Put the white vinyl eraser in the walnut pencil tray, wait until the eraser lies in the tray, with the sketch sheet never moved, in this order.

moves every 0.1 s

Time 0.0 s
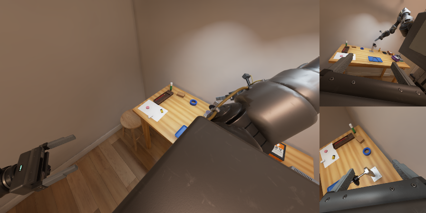C547 R597611379471573562591502541110e610502312 L423588284585507553553495416110e362595183

hold
R500498500 L500498500
R500494500e500494500 L500494500e500494500
R500487500e500487500 L500487500e500487500
R500480500e500480500 L500481500e500480500
R500475499e499476499 L500476499e500477500
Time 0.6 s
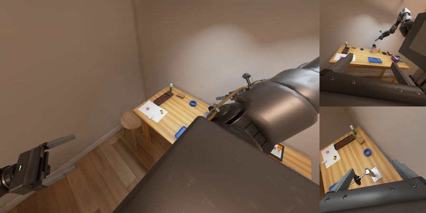C547 R597611379471573562591502541110e610502312 L423588284585507553553495416110e362594183

R500472499e498473498 L500472499e499475500
R500474500e499475499 L500474500e499476500
R500477500e500477500 L500476500e500477500
R500478500e501478500 L500478500e500478500
R500478500e500478500 L500478500e500478500
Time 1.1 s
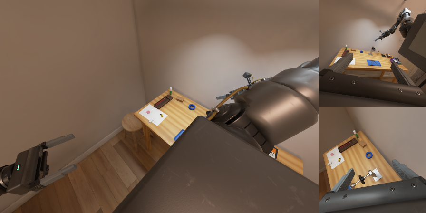C547 R597610378471573562591502541110e610501312 L423586284584507553553495416110e362594183

R500477500e500477500 L500478500e500478500
R500477500e500477500 L500477500e500477500
R500477500e500477500 L500477500e500477500
R500478500e500478500 L500478500e500478500
R500478500e500478500 L500478500e500479500
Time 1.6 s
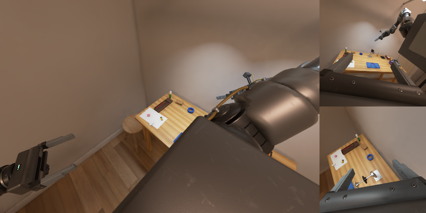C547 R597610379471573562591502541110e610501312 L423586284585507553553495416110e361594183

R500478500e500478500 L500478500e500478500
R500478500e500478500 L500478499e500478499
R500479499e500479500 L500479499e500478499
R500481499e501481501 L500481499e501480499
R500485500e503484503 L500485500e502481499
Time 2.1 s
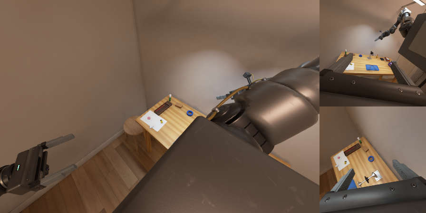C547 R597610378471573562591502541110e610501312 L423587284585507553553495416110e361594183

R500492500 L500492500e501488500
hold
hold
hold
L499499500
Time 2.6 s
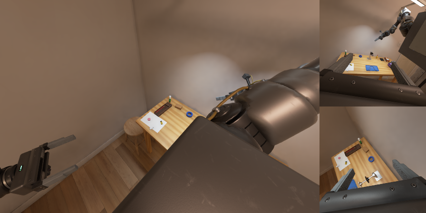C547 R597611378471573562591502541110e610502312 L423588284585507553553495416110e362595183

hold
R499500500
R494505500500502500500
R487512500500504500500
R476522500500508500500
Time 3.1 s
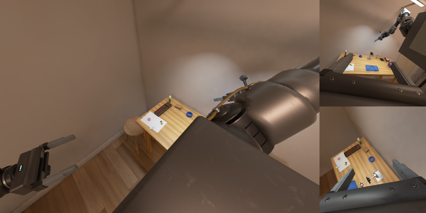C547 R594615378473573563593502537110e611504314 L423588284585507553553495416110e362595183

R467529499500511500500
R460533498500513500500
R458534498501514499500
R457533498501514499500
R455533497500514499500
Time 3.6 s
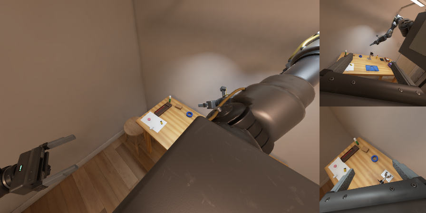C547 R576629378487573567598501518110e612521326 L423588284585507553553495416110e362595183

R455531497500514500500
R454530497500514500500
R453529497501513499500
R456527497501513499500
R467521497500510499500e476541526
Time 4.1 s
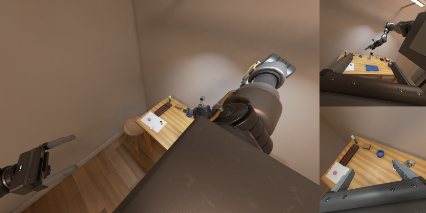C547 R551646376505573569600501493110e603550346 L423588284584507553553495416110e362595183

R477512500501506500500e481527517
R484507500501504500500e482528513
R488509496500504500500e481529512
R488508498500505500500e484523509
R486508501500505500500e486519507
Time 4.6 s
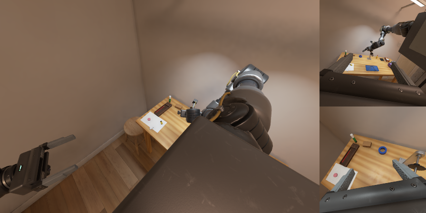C547 R543650376510572568599501484110e594563353 L423588284585507553553495416110e362594183

R477513500500507500500
R465519497500510499500
R454524497501512499500
R450525497501513499500
R450525497500514500500
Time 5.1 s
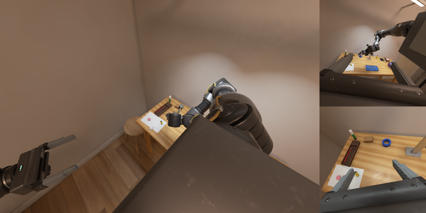C547 R524661374523572566594500466110e575584359 L423588284585507553553495416110e362595183

R450525496500514500460
R451525496501514500460
R452524497501514499460
R451525498500514499460
R450525499500513500460
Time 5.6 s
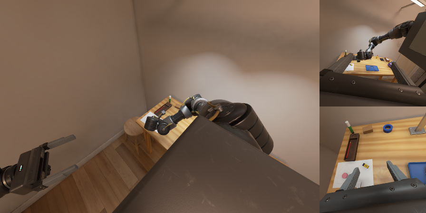C547 R500673373540571558583499444072e546607355 L423588284585507553553495416110e362595183

R451526499501513500460e448537471
R452526500501513500500
R456527502501512500500
R461525505501511501500
R472521506501508501500
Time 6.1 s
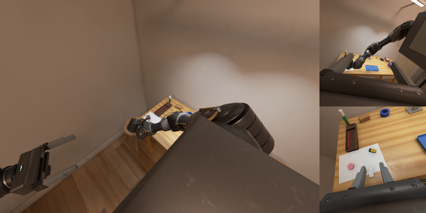C547 R478687374552571548568500427039e519623339 L423588284585507553553495416110e362595183

R483516506501505500500
R493509505501502500500
hold
hold
hold
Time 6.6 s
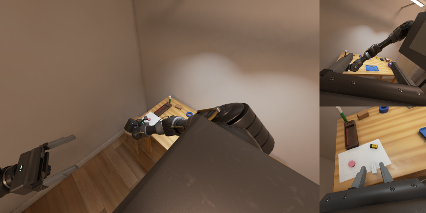C547 R475690375554570547566500425039e511626332 L423588284585507553553495416110e362595183

hold
R503508504500500501497
R506517508
R508524508
R506525507500500500497
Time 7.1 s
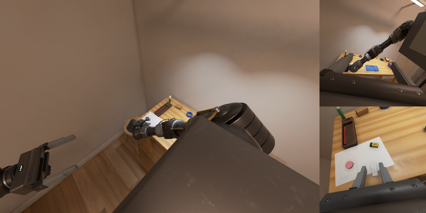C547 R477697378553571546566500425033e510628329 L423588284585507553553495416110e362595183

R504521503
R501514501500499500497
R500506500
R500502500
hold
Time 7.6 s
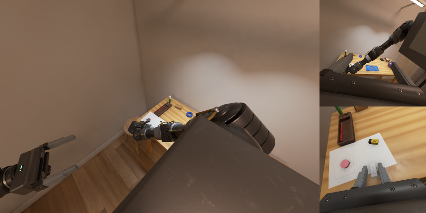C547 R478702379553571547566500425030e508629324 L423588284585507553553495416110e362595183

R500500500500500500497
hold
R499500500500500500497
hold
R500499500500500500497
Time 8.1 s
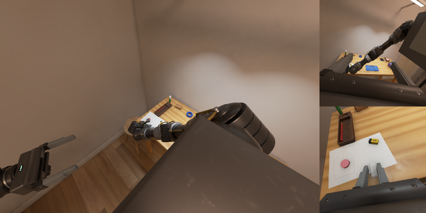C547 R478702379553571547566500425021e508629324 L423588284585507553553495416110e362595183

hold
R501500500500500500497
hold
R500500500500500500497
hold
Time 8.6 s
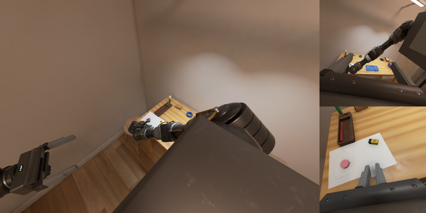C547 R478702379553571547566500425017e508629324 L423588284585507553553495416110e362595183

R500500500500500500497
R500500500
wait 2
R501493502
R503485506
R508475517500496500500
R514471529500491500500
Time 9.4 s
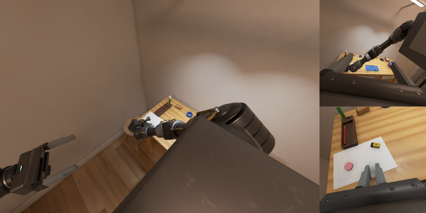C547 R479697382552571548568500426016e512628329 L423588284585507553553495416110e362595183

R519474538500486500500
R521481542500482500500e540495518
R520488542500481500500
R519493540500481500500
R518497540501480500500
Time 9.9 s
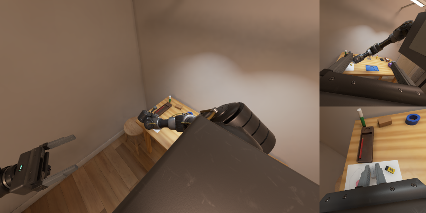C547 R487688399538571559584500446016e531626337 L423588284585507553553495416110e362595183

R518500540501480500500
R520504541500480500500
R521507543500481500500
R520512542500483501500
R518516538500486501500
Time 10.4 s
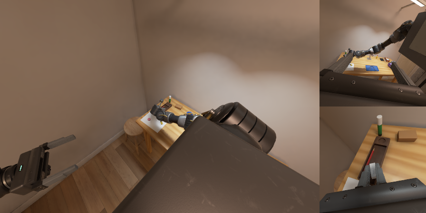C547 R497689420517571569597499476016e544626336 L423588284585507553553495416110e362595183

R513517526500492501500
R507514515
R502508505
hold
hold
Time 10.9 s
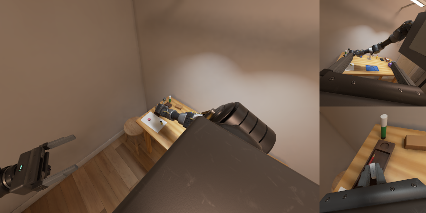C547 R502695430510571570599500486016e543625338 L423588284585507553553495416110e362595183

R501500500
hold
R500503501
R499506500
R499510500
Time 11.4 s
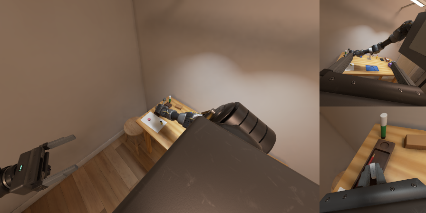C547 R502696430510571570599500486016e542625338 L423588284585507553553495416110e362595183

R499513500
R499512500
R499509499
R501505500
hold
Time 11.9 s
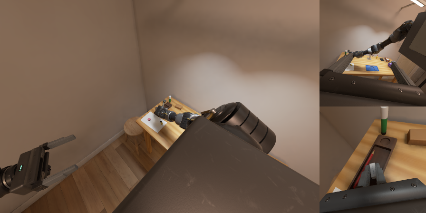C547 R502701430510571570599500486016e538625338 L423588284585507553553495416110e362595183

hold
hold
R500501500500500500504
hold
R500500500
R500495500
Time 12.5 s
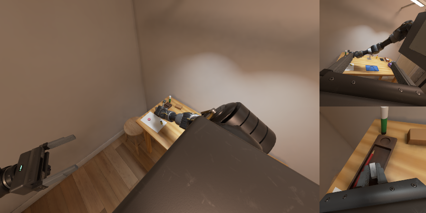C547 R501701430510571570599500486020e537625338 L423588284585507553553495416110e362595183

R500487499
R500475494e520501496
R499465489e527501495
R498460483e530500495
R497460479500500500540e529499496
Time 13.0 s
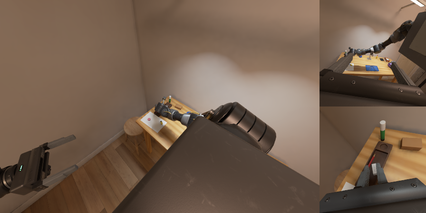C547 R501686425510571570599500486020e548625336 L423588284585507553553495416110e362595183

R497465477500500500540
R497472479500500500540
R497480484500500499540
R498488489500500499540
R499494495500500500540
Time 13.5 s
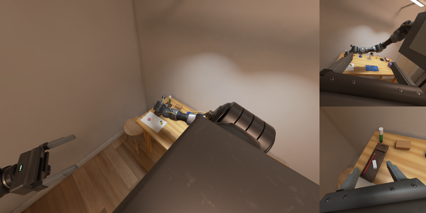C547 R500675417510571570599500486085e557624336 L423588284585507553553495416110e362595183

R500499498500500500532
R500500500
hold
hold
hold
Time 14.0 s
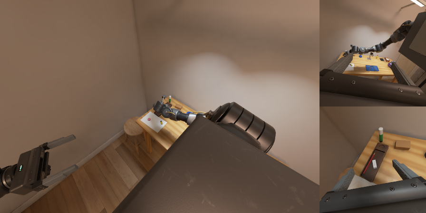C547 R500675417510570570599500486110e557624335 L423588284585507553553495416110e362595183

hold
hold
hold
hold
hold
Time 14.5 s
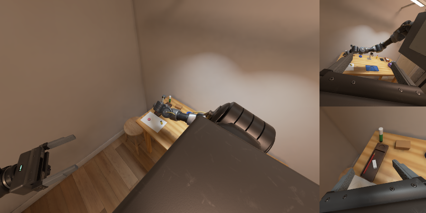C547 R500675417510570570599500486110e557624335 L423588284585507553553495416110e362595183

hold
hold
hold
hold
hold
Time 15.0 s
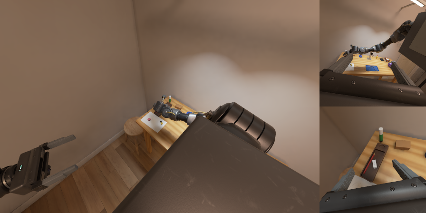C547 R500675417510570570599500486110e557624335 L423588284585507553553495416110e362595183

hold
hold
hold
hold
hold
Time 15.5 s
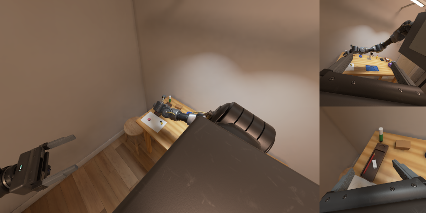C547 R500675417510570570599500486110e557624335 L423588284585507553553495416110e362595183

done
